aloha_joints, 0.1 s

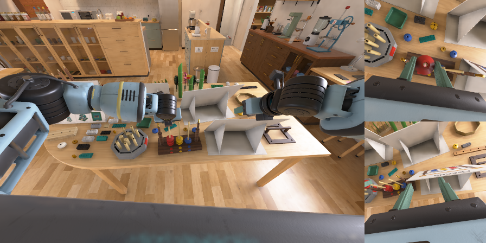R joints 108 58 -92 127 57 -71 -113, 491 -224 362, 66 10 -74, 14 -99 -1, 60. L joints 106 22 -109 99 58 -74 -83, 545 97 236, 53 11 -84, 20 -98 0, 43. Torso joints 504. Base. Head 3 45. Camera 113 4 671, 70 4 -71, 5 -100 0
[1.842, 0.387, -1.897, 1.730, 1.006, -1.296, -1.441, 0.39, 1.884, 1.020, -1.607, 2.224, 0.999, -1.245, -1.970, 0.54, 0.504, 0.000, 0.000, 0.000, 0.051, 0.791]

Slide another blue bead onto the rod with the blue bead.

[1.803, 0.380, -1.914, 1.707, 0.963, -1.269, -1.430, 0.30, 1.884, 1.021, -1.607, 2.225, 0.999, -1.245, -1.969, 0.54, 0.504, 0.000, 0.000, 0.000, 0.052, 0.788]
